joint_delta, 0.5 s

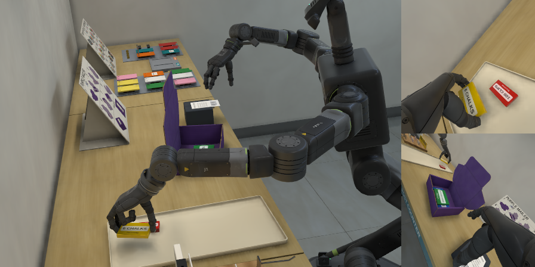R joints 107 78 -79 109 110 -61 -17, 482 -290 983, 12 13 -98, 66 73 18, 96, tips 15 -12 123, 23 104 125, 6 106 125, -10 40 66, -22 39 60. L joints 95 59 -80 54 90 -57 -10, 645 522 860, 0 0 -100, -100 5 0, 80, tips 14 0 124, 24 -95 125, 6 -95 125, -10 -40 58, -21 -40 53. Torso joints 183. Base. Camera 258 1755 1643, 14 -91 -38, -99 -12 -8

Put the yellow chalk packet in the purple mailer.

Rt500501500i500502500m500500500r500500501l501500500 L530572503734433452657485t501480501i499510501m500509500r500499498l500498498 B500500500
